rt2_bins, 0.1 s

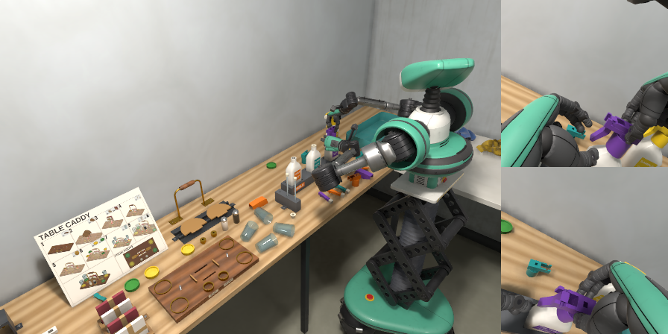R 541 -106 229, 0 0 -100, 97 -22 0, 18, tips 12 29 124, 24 61 125, 6 64 125, -10 43 56, -22 42 51. L 497 -33 208, 55 -72 -42, -83 -54 -15, 30, tips 15 -24 124, 24 -70 126, 7 -69 125, -10 -40 66, -22 -39 60. Base. Camera -483 1370 1100, 65 -55 -52, -68 -73 -7

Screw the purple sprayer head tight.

0 128 128 128 128 128 126 247 128 128 128 128 128 128 128 128 128 128 128 128 128 128 128 128 128 128 128 128 128 173 128 128 128 128 128 128 128 128 128 128 128 128 128 128 128 128 128 128
